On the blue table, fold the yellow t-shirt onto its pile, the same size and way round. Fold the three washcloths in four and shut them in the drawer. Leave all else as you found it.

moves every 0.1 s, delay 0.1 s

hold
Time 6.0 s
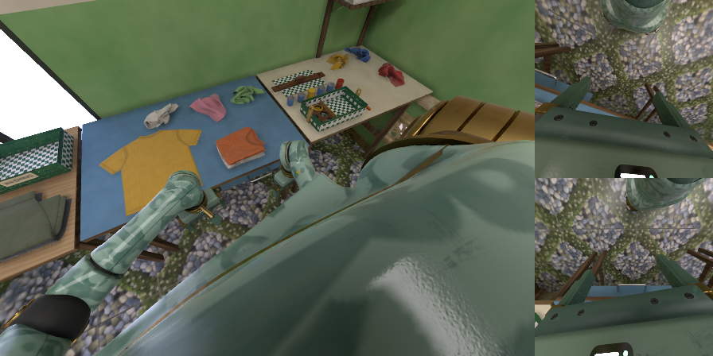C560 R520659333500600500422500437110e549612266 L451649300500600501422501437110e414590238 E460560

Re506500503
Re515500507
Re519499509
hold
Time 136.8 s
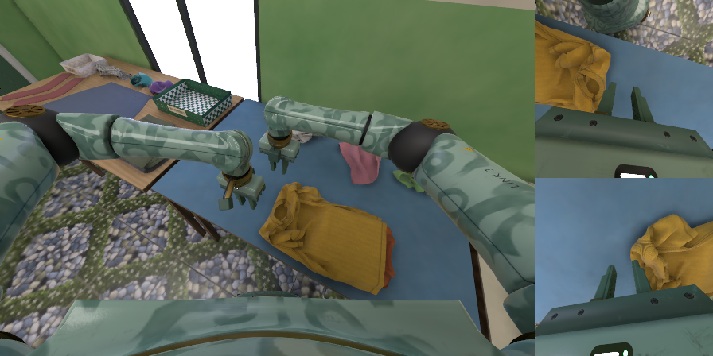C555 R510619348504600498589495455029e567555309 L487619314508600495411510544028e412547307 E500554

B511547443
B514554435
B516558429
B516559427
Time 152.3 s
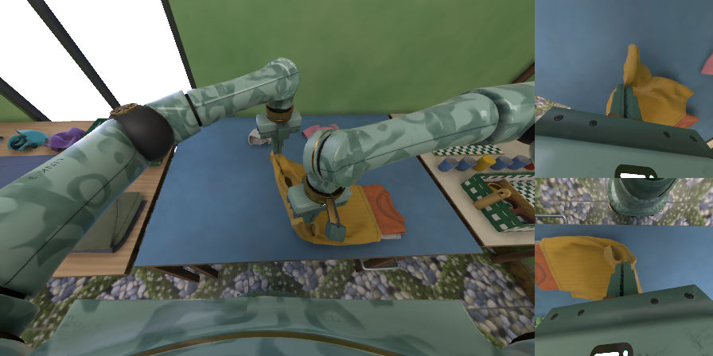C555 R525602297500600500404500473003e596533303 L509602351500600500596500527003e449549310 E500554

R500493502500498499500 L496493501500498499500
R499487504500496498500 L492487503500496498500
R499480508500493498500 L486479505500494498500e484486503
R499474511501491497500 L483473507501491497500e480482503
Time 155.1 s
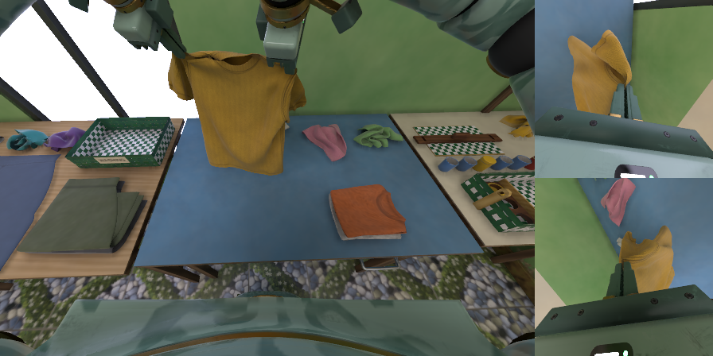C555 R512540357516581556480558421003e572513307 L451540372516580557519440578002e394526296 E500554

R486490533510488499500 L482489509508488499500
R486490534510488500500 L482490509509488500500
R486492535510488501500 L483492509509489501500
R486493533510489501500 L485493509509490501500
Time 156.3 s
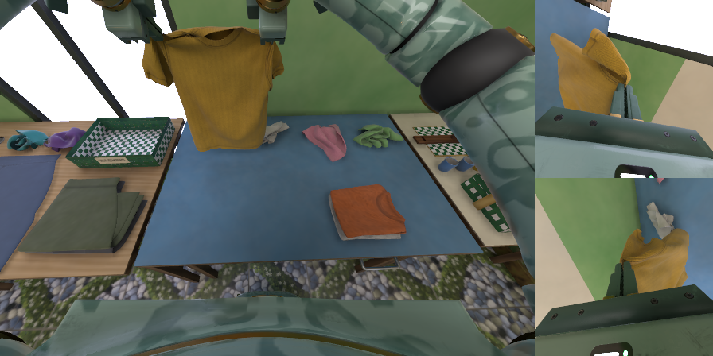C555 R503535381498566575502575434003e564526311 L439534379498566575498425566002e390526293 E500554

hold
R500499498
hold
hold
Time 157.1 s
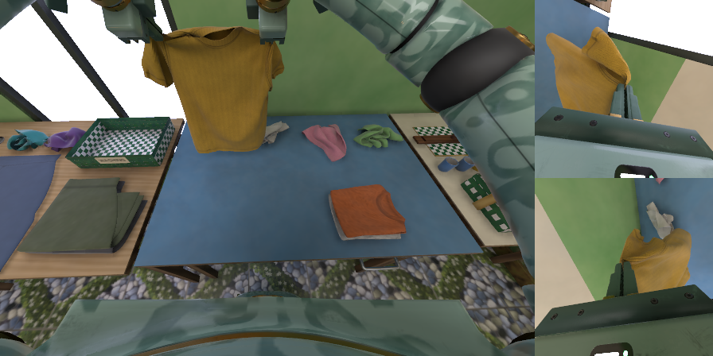C555 R502534381498566575502575434003e564526311 L439534379498566575498425566002e390526293 E500554

hold
hold
hold
hold
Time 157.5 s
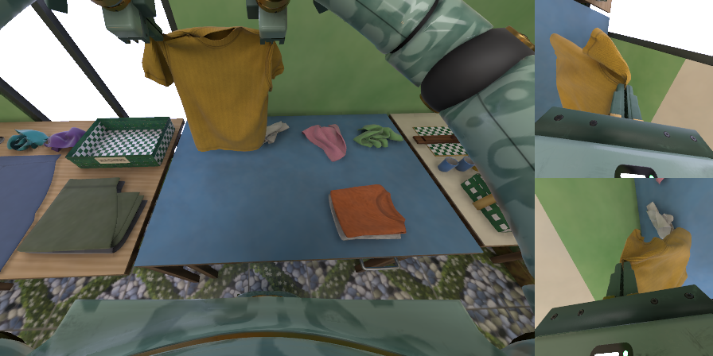C555 R502534381498566575502575434003e564526311 L439534379498566575498425566002e390526293 E500554

hold
hold
hold
hold
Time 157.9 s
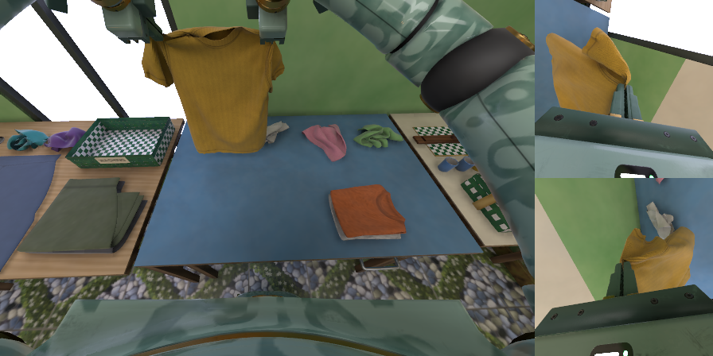C555 R502534381498566575502575434003e564526311 L439534379498566575498425566002e390526293 E500554

hold
hold
hold
hold
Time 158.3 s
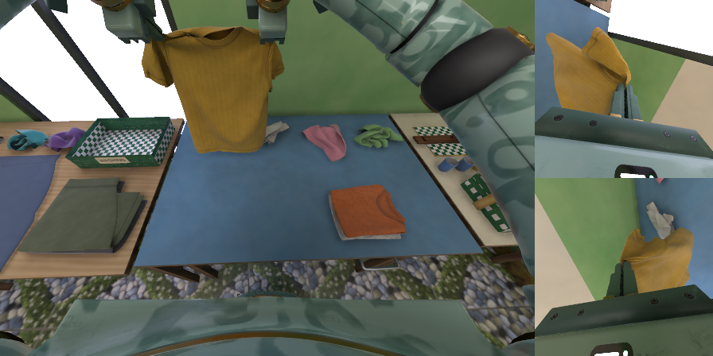C555 R502534381498566575502575434003e564526311 L439534379498566575498425566002e390526293 E500554

hold
hold
hold
hold
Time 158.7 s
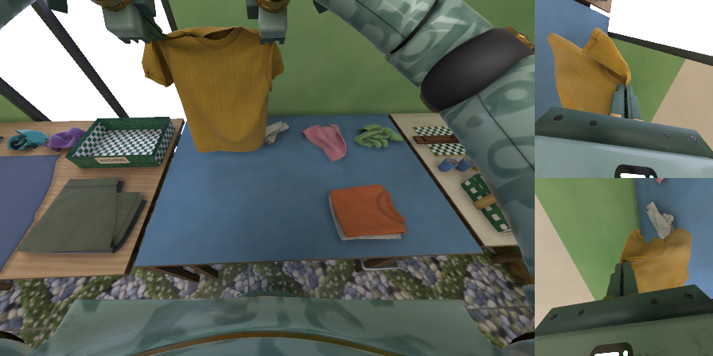C555 R502534381498566575502575434003e564526311 L439534379498566575498425566002e390526293 E500554

hold
hold
hold
hold
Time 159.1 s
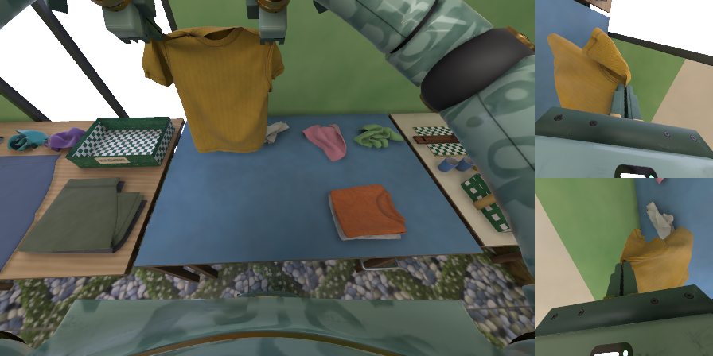C555 R502534381498566575502575434003e564526311 L439534379498566575498425566002e390526293 E500554

hold
hold
hold
R502502506501500500500 L500502505
R503506513502500500500 L499506512501500500500
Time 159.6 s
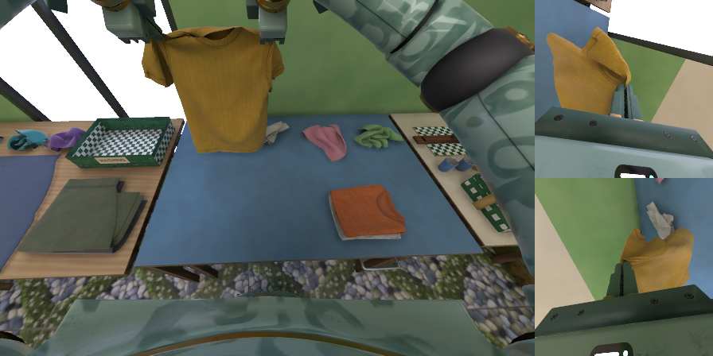C555 R503534381498566575502575434003e564526311 L439534380498566575498425566002e390526293 E500554

R503513518502500500500 L499513519502500500500
R504519519502500500500 L499519519503500500500
R503523508 L500523508502500500500
R503526493 L500526494500500500500
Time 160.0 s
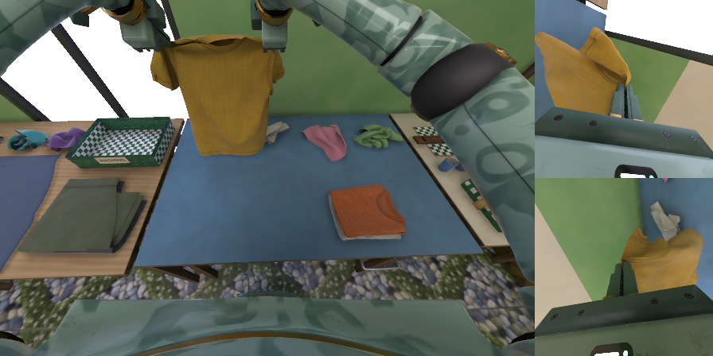C555 R504541389498565576502576435003e563530311 L439541387498564577498423564002e392530295 E500554

R502526482499500500500 L500525483499500500500
R502525478497500500500 L500524478498500500500
R501524477496500500500 L501524476496500500500
R501524476496500500500 L501525476496500500500
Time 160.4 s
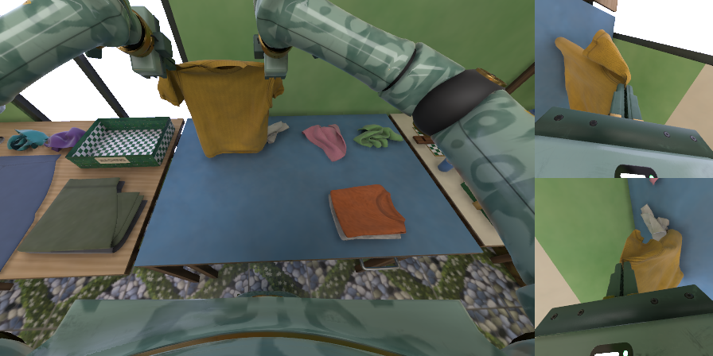C555 R505553382498566575502575434003e568537311 L439552380499566575498424566002e388535292 E500554

R501524475495500499500 L500524476496499500500
R502522475495500499500 L500523475495499500500
R501522475495500499500 L501522474494500500500
R502522474495501499500 L501522474494500500500
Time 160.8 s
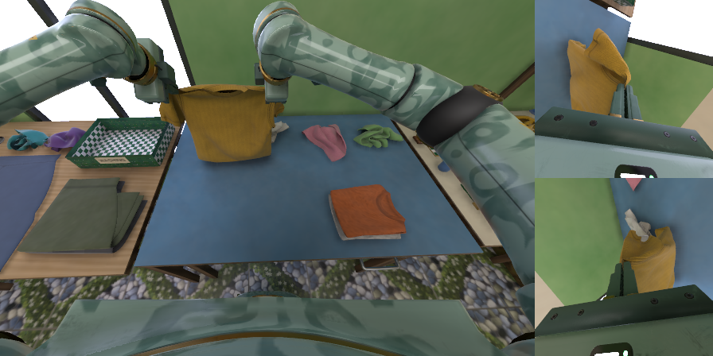C555 R505563371498570571502571430003e573542310 L439563369498570571498429570002e384538288 E500554

R501522473494501500500 L500522474494500500500
R501521474494500500500 L500522474494500500500
R502522474494500499500 L501522474494500500500
R502522474494500499500 L501522474494500500500e494501492
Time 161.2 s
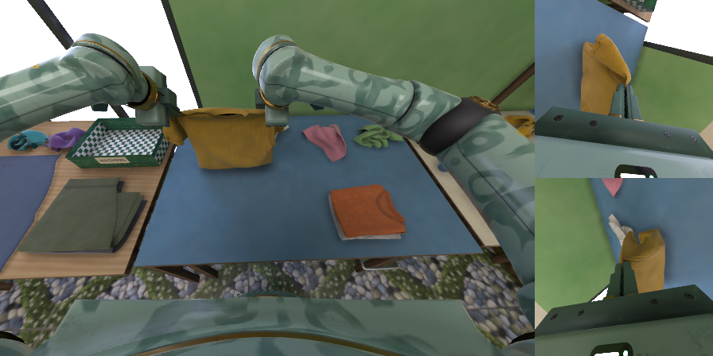C555 R505573360498576565502565424003e576546309 L440573358499576565498435576002e380540284 E500554

R501521474494500500500 L501522474494500500500
R501521474494500500500 L500522474494499500500
R501523474494500499500 L500523474495500500500
R501523475494500499500 L500523475495500500500
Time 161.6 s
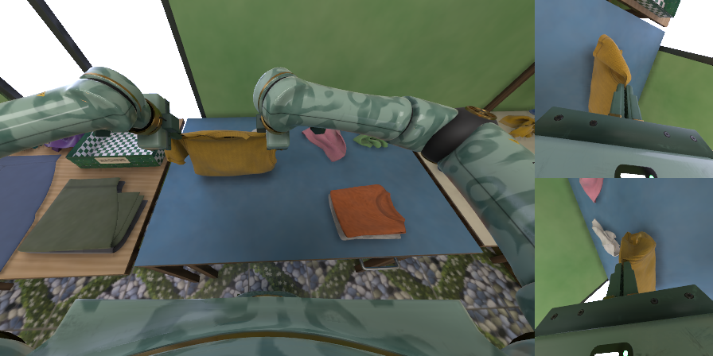C555 R505583349498581559502559419003e578549308 L440583347499581559498441581002e377542281 E500554

R501522475495500500500 L501522475494500500500
R502522475495500500500 L501522475494500500500
R502522475494500499500 L501523475495499500500
R501523475494500499500 L501523476495500500500
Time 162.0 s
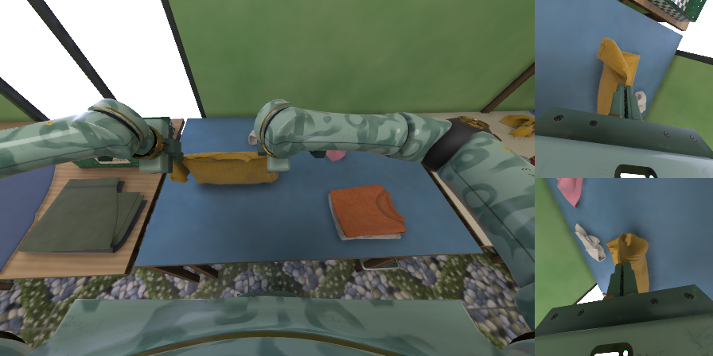C555 R506593338498585552502552415003e579553307 L440593336499585552498448585002e375545277 E500554

R501523475495500500500 L500523476495500500500
R501522475495500500500 L500523475494500500500
R501522474494500500500 L501523475494500500500
R501522475494500500500 L501523475495500500500
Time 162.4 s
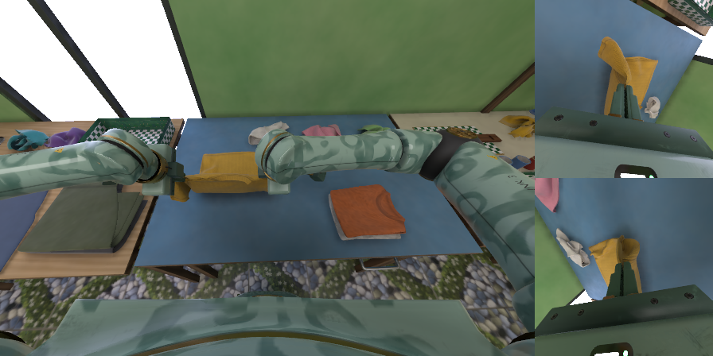C555 R506603328498589546502546411003e579558306 L440604326499589546498454589002e374548274 E500554

R501523475495500499500 L500523475495500500500
R501523475495500499500 L500523475495500500500
R501522475495500500500 L500522476495500500500
R502522475494500500500e500518493 L501522475495500500500
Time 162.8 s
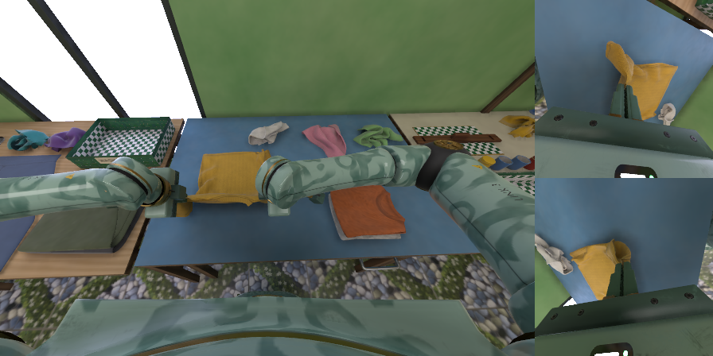C555 R506614317499592539503539408003e579563304 L441614315499592539498461592002e373552271 E500554

R502522475495500500500 L501523475495500500500
R501522475495500500500 L501523475495500500500
R501522475495500500500 L501522475495500500500
R501522475495500499500 L500522475495500500500
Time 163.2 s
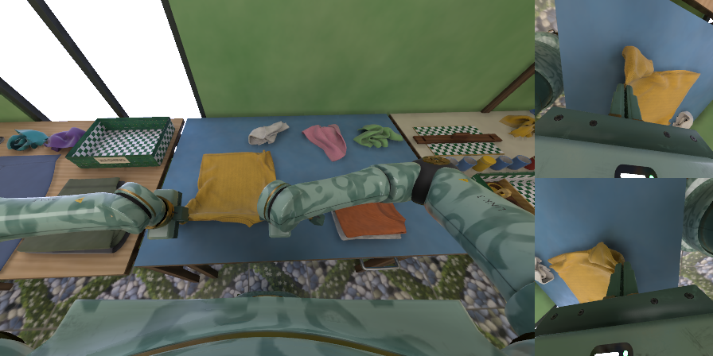C555 R506624306499595532502532405003e579571301 L441624304500595532498468595002e373556268 E500554

R501522475495500499500 L500523475495500500500e501507497
R501522475495500500500 L501523475495500500500
R501522475495500500500 L501522476495500500500
R501521476495500500500 L500521477495500500500
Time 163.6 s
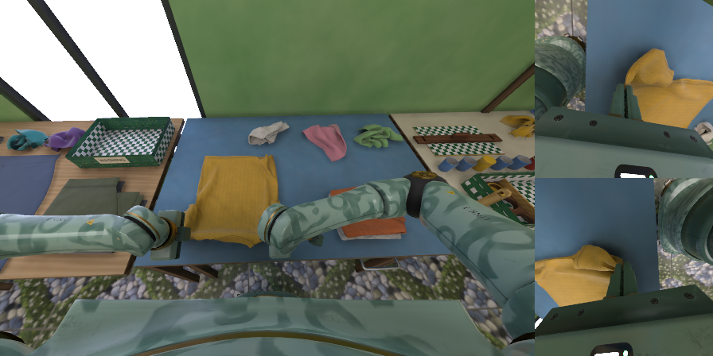C555 R507634295499597525502525403003e578577297 L441634294500597525498475597002e373560267 E500554

R501516482496500500500 L500516482496500500500
R501509488 L500510488
R501504494499500500500 L500504494
L500501498499500500500
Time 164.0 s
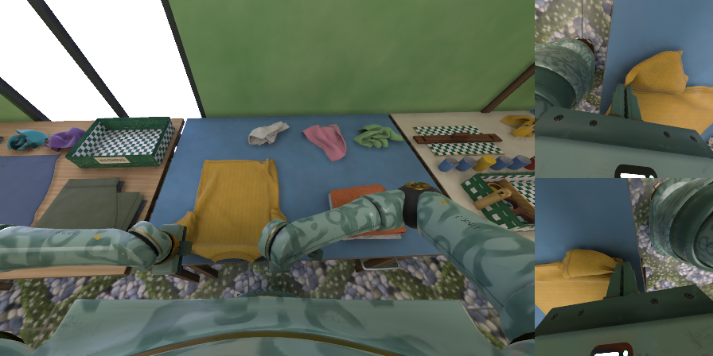C555 R507640288499598520502520402003e578582294 L441640287500598521498479598002e373563265 E500554

hold
hold
L500499500
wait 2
R501500501
hold
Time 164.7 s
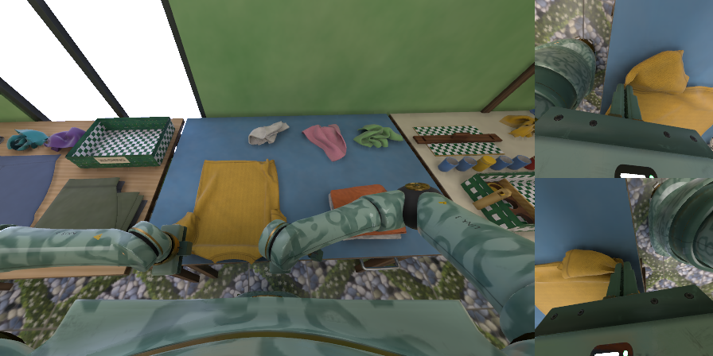C555 R507640288499598520502520402003e578583294 L441640287500598520498480598002e373564265 E500554

hold
hold
hold
R500502494495500500500 L500502495495500500500
R500505489490500500500 L500505489491500500500
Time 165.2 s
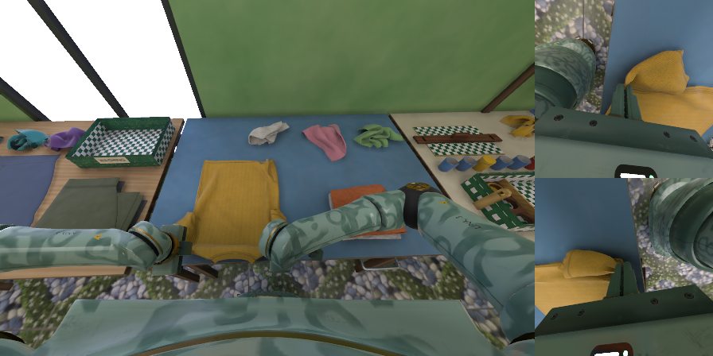C555 R507640288499598519503519402003e578583294 L441641286500598519498481598002e373564265 E500554

R501506487488500499500 L500506487489499500500
R501505488489500499514 L500505488489500500514
R500502491494500500513 L500502491493500500513
R500499494497500500500 L500499493497500500500
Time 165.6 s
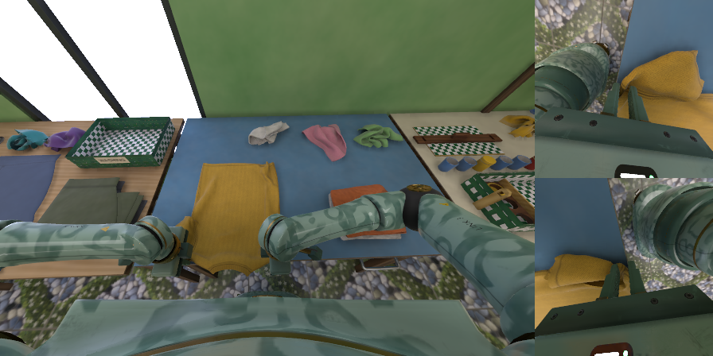C555 R507643283500600504503504400016e579583293 L441643281500600504498496600016e374564266 E500554

R502492496497500500500 L499492496497500500500
R503484499497500500500 L498484499496500500500
R504480502497500500500 L497480501497500500500
R505479503497500500500 L496480502498500500500
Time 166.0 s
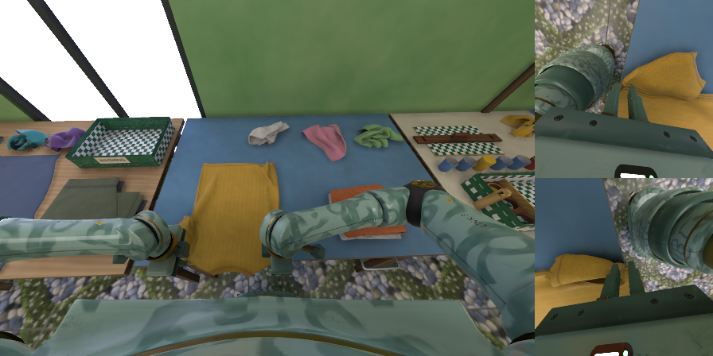C555 R508638282500600500503500400016e579581294 L441638280500600500498500600015e373562266 E500554

R508481505 L495481504498500500500
R510482508e510488503 L495483507
R511484511 L495485508
R511486512 L494486508
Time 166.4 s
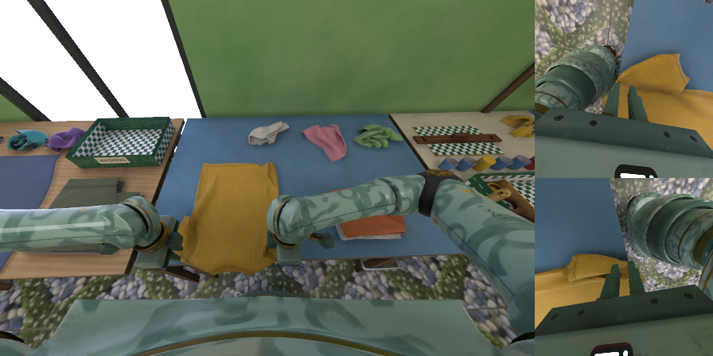C555 R512630285500600498503498400016e583575297 L438631283500600498498502600015e371556266 E500554

R512486512499500500500 L494487508
R513486512 L494488509
R513487513 L495488509
R512488512500500499513 L495489509499500500513
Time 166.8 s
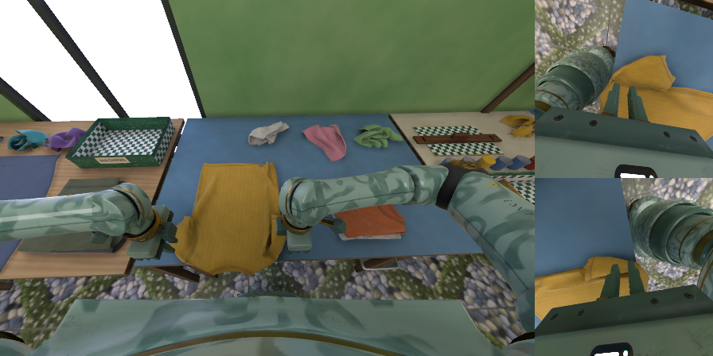C555 R517624291499600497503497400016e589570298 L436625287500600498498502600015e370552264 E500554

R509491509 L496492507
R506494506 L497495504
hold
hold
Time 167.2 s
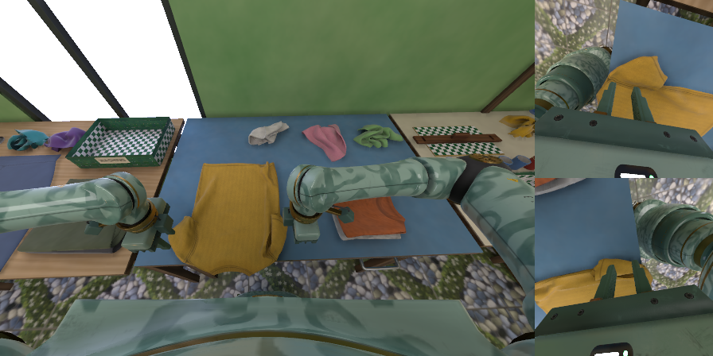C555 R521621294500600497503497400029e593566298 L434622289500600497498503600028e369550264 E500554

hold
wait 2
B501500504
B505501516
B510501533
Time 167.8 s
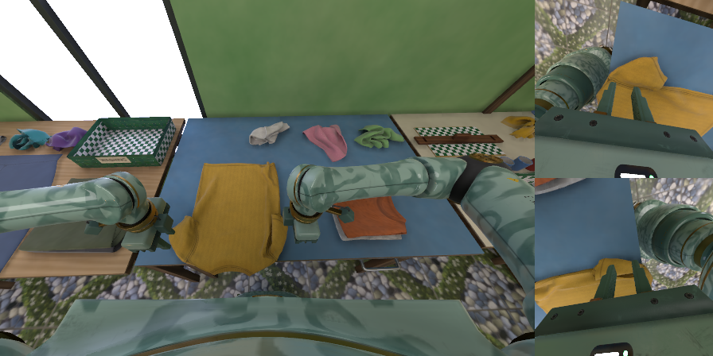C555 R521621294500600497503497400029e593566297 L434622289500600497498503600028e369550265 E500554

B514501548
B517501558
B518502563
B518502563
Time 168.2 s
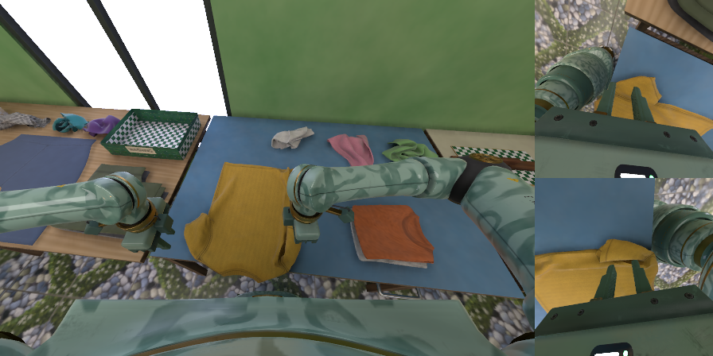C555 R521621294500600497503497400029e595566295 L434622289500600497498503600028e370550266 E500554

B517501557
B514501547
B509501532
L500499499 B504500515
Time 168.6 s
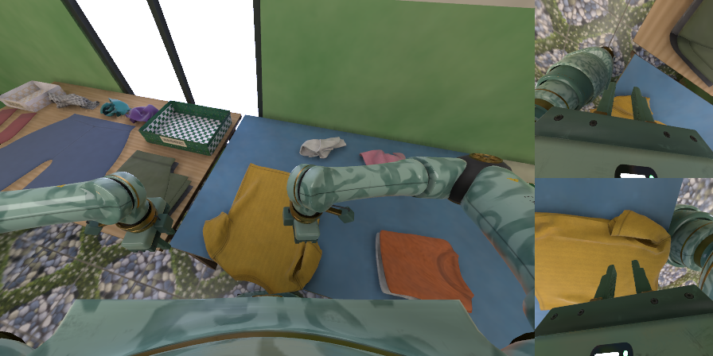C555 R521621294500600497503497400029e594565296 L434622289500600497498503600028e370550265 E500554

hold
hold
hold
hold
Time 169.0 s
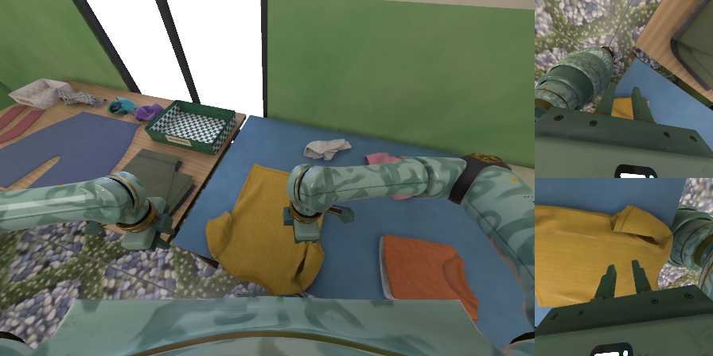C555 R521621294500600497503497400029e593565298 L434622289500600497498503600028e369550264 E500554

hold
hold
R503500505500497500500 L505499501500504500500
R507500511500494500500 L510499503500508500500
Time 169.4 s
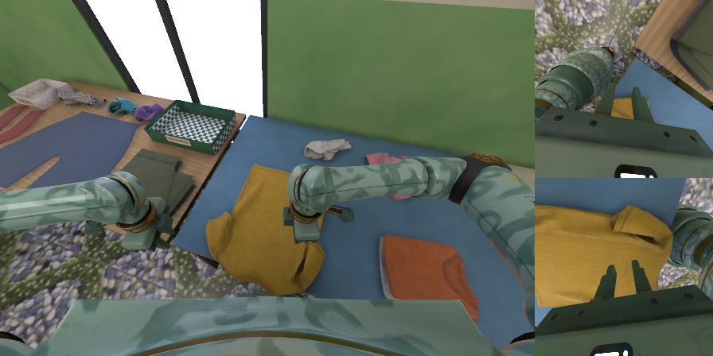C555 R521621294500600497503497400029e593566298 L434622289500600497499503600028e369550264 E500554

R511500518501490501500 L515500505501513500500
R513500522501487501500 L520500505501517499500
R515500523501487501500 L524499505501518499500
R514500523501487501500 L525499505501518500500
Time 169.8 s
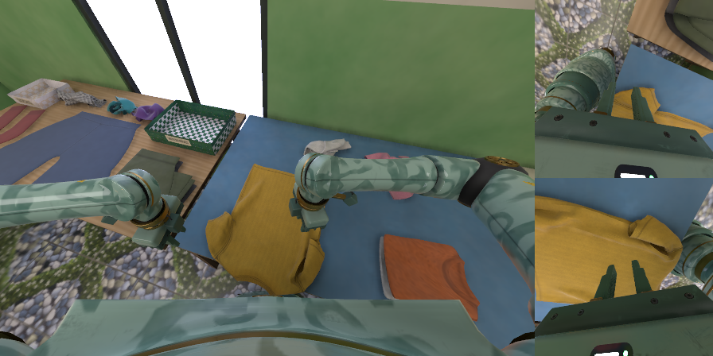C555 R526621303500600497519497402029e597565296 L442622291500600498520502598028e373553271 E500554

R514501523502487500500 L525499504501518500500
R514501522502487500500 L526499503501518499500
R513500521501487501500 L528500502501518499500
R513500521501487501500 L528500502501518500500
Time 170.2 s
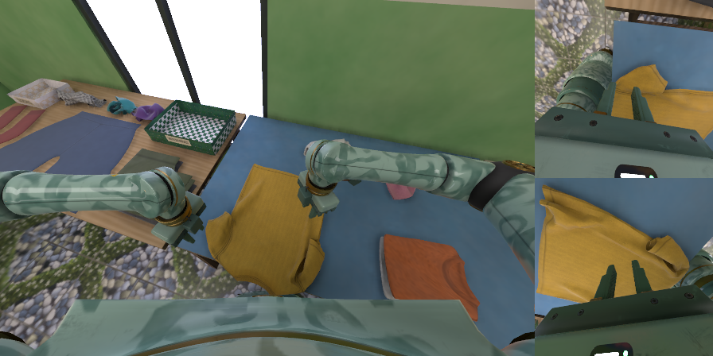C555 R532621313500600499539499408029e602565293 L453622293500600499546501589028e381556281 E500554

R512501521501487500500 L529499501501517500500
R512501520501488500500 L530499501500517500500
R511501519501488500500 L531500500500518499500
R511501518501488500500 L531500499501518499500
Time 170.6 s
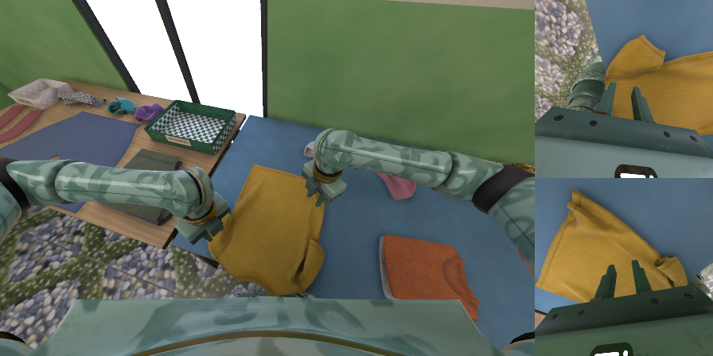C555 R538621322500600499556500417029e604565292 L466622294500600499568501573028e393559292 E500554

R511501518501489500500 L532500498500518500500
R510501517501489500500 L533500498500518500500
R510502516500489500500 L534501497500518499500
R510503516500489500500 L535502497500518499500
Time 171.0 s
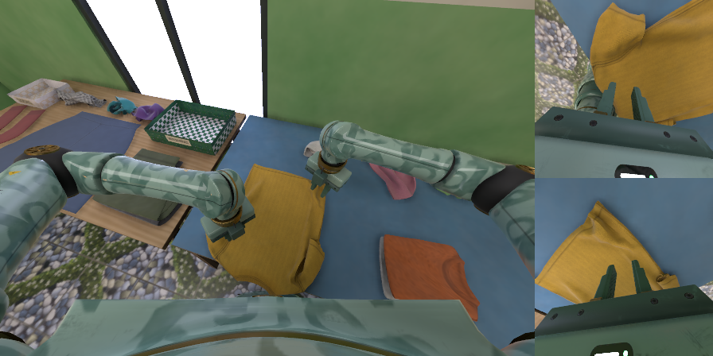C555 R542622329500600500570500428029e604565291 L481622293500600500586500551028e407562300 E500554

R509505516501489500500 L536504496500518500500
R509506515501489501500 L538505495500518500500
R509507515501489501500e497508498 L540506494500518499500
R509508515501490500500 L541507493500518499500
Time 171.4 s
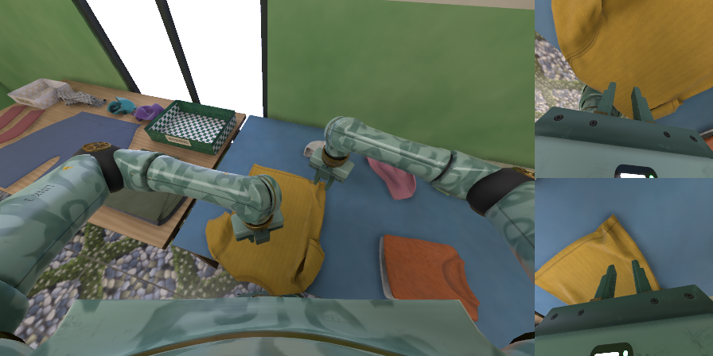C555 R547625336500600500581500441029e604566291 L497624291499600500597501526028e424565305 E500554

R508509514500490500500 L542507493501518499500e541514497
R508509513500490500500 L543508493501517499500
R508510512501490500500 L544509492500517499500
R508510512501490500500 L544510491500518499500
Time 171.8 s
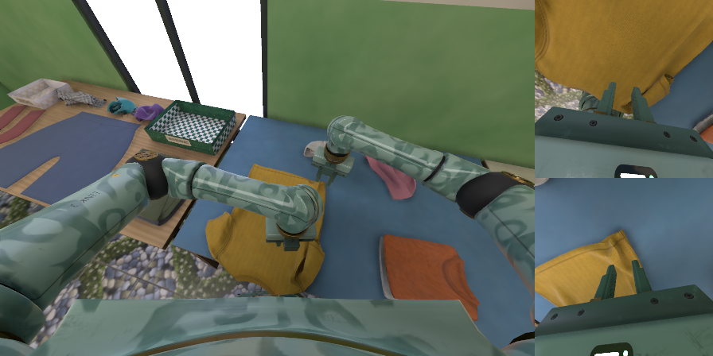C555 R550629343500600499589500454029e601569291 L516628288499600500600501499028e443570304 E500554

R507510512501491500500 L545510491500518499500
R506510511501492500497 L543510491501516499500
R505507508501494500500 L532507493501512499500
R502504504500496500500 L520504495500507499500
